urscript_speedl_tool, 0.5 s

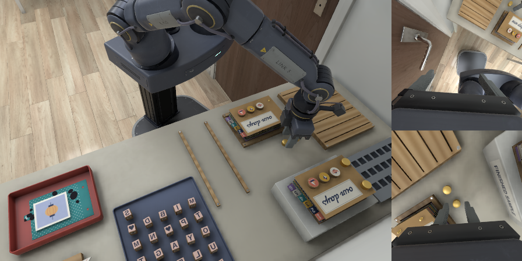R 285 635 437, 0 100 0, -3 0 -100, 38. L 301 313 882, 0 100 0, -70 0 -71, 110. Base. Camera 668, 0 81 59, 100 -1 0

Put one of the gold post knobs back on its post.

speedl(in_tool([-0.001, -0.001, 0.027, 0.00, -0.01, 0.00]), a=5) # right
rq_move(221) # right
speedl(in_tool([0.000, 0.000, 0.000, 0.00, 0.00, 0.00]), a=5) # left
rq_move(0) # left
set_base([0.000, 0.000, 0.000])
